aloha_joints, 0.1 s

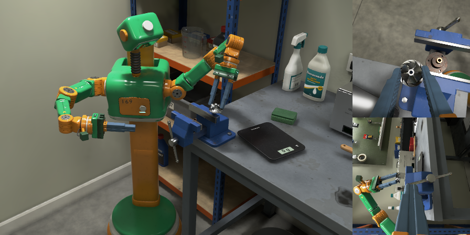R joints 105 20 -113 46 19 72 0, 456 48 1021, -8 99 -7, -1 -7 -100, 0. L joints 0 135 15 56 -33 100 -36, 347 342 1072, 44 -24 -86, -47 -88 1, 35. Torso joints 632. Camera 1660 280 1765, -86 -6 -50, -7 100 1
[-0.008, 2.358, 0.267, 0.977, -0.576, 1.741, -0.631, 0.44, 1.839, 0.357, -1.968, 0.811, 0.324, 1.249, -0.004, 0.00, 0.632]

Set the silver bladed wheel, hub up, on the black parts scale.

[-0.022, 2.351, 0.208, 0.889, -0.636, 1.721, -0.603, 0.38, 1.839, 0.358, -1.968, 0.811, 0.324, 1.249, -0.004, 0.00, 0.632]
